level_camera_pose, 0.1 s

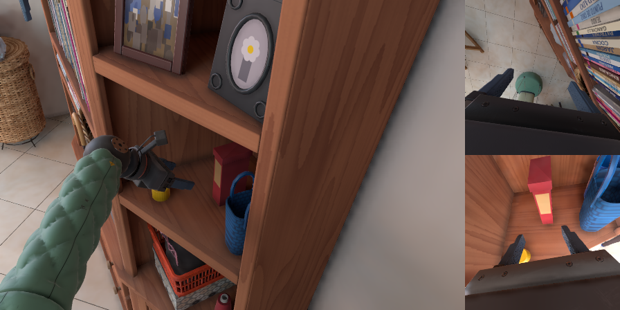R -85 604 633, 61 63 47, 62 -1 -78, 74. L -642 414 1100, 0 100 0, 96 0 -27, 110. Camera 754, 5 64 77, 100 -7 0
R479651408561563547562499422074 L339603525500600500596500473110

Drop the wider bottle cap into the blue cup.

R469659414556568548566499425074
